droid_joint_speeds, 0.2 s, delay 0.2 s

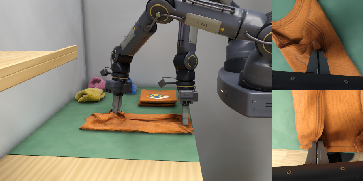R joints -44 67 -9 115 3 6 35, 306 64 811, -1 17 -99, 4 -99 -17, 2. L joints -14 78 15 63 -57 58 21, 580 -3 827, 12 17 -98, -56 -80 -21, 3. Torso joints 585. Base. Camera 355 1081 1192, 13 -96 -25, -99 -12 -2

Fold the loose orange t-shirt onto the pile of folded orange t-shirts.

[0.00, 0.00, 0.00, 0.00, 0.00, 0.00, 0.00, 1.00, 0.00, 0.01, 0.00, 0.00, 0.00, 0.00, 0.00, 1.00, 0.000, 0.000, 0.000, 0.00]
